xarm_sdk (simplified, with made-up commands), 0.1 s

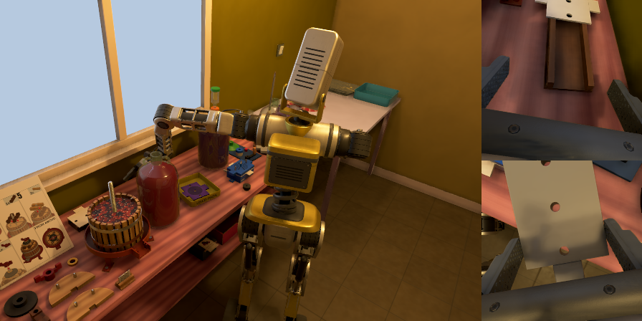R 485 92 141, -9 43 -90, 98 22 1, 89. L 9 686 80, -75 43 -50, 50 87 -1, 110. Base. Camera -1122 -25 999, 84 17 -52, 23 -97 7
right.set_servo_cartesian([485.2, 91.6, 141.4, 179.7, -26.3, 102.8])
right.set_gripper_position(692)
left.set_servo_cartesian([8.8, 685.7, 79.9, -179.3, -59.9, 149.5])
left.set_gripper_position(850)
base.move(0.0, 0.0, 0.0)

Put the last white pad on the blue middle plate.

right.set_servo_cartesian([485.0, 91.8, 141.5, 179.7, -26.4, 102.8])
right.set_gripper_position(613)
left.set_servo_cartesian([-34.4, 709.7, 69.8, -180.2, -60.5, 152.2])
